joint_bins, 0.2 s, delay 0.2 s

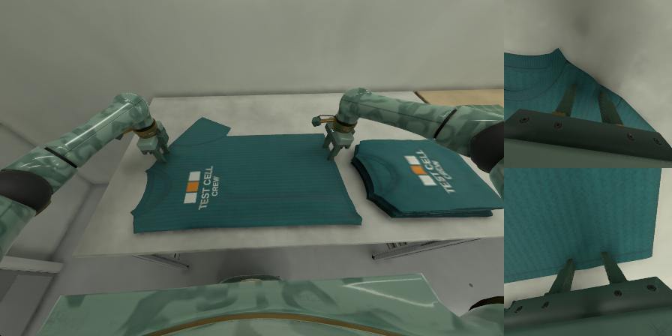R joints 85 44 -95 75 110 -89 -32, 554 -319 15, 0 -1 -100, 100 0 0, 50. L joints 66 38 -60 72 99 -109 -27, 564 305 15, 1 0 -100, 100 0 1, 40. Torso joints 329. Base. Head -3 54. Camera 141 -4 505, 58 -3 -81, -5 -100 0

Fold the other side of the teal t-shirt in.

128 129 128 129 129 127 129 74 127 129 128 130 128 128 129 77 128 128 128 128 128 128
